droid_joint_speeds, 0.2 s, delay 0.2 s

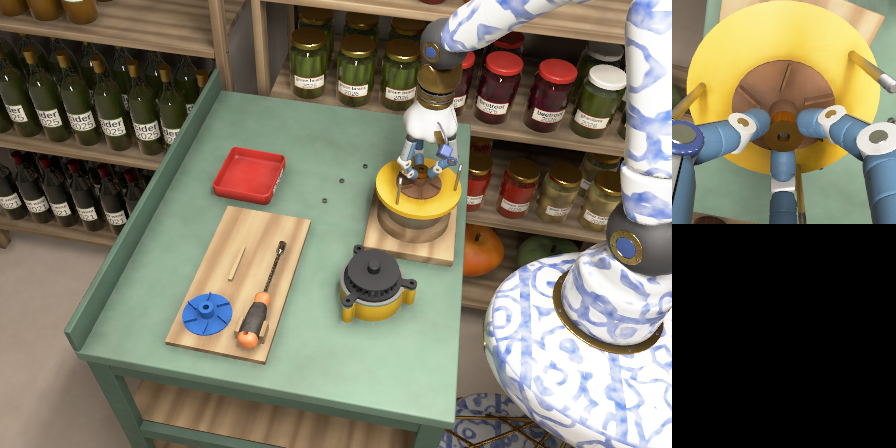R joints 49 18 12 120 -6 42 -21, 361 -239 150, 1 -1 -100, 98 -21 1, 20, tips 0 -19 146, 15 9 146, -16 8 146. Torso joints 587. Base. Camera 386 595 879, 10 -67 -73, -98 -18 3

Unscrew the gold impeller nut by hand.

[0.33, 0.03, 0.40, 0.02, -0.24, 0.01, -2.01, 0.96, 0.000, 0.000, 0.000, 0.000, 0.000, 0.000, 0.000, 0.000, 0.000, 0.000, 0.000, 0.000, 0.00]
